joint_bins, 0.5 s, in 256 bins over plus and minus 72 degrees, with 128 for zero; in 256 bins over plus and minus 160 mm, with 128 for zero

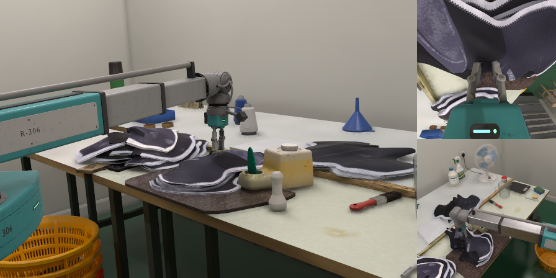R joints -59 191 173 0 -95 -87, 474 710 96, -4 -8 -100, -55 -83 9, 19. Torso joints 541. Camera 583 -890 483, -8 97 -22, 100 7 -6

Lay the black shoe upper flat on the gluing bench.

128 129 129 128 127 128 1 168
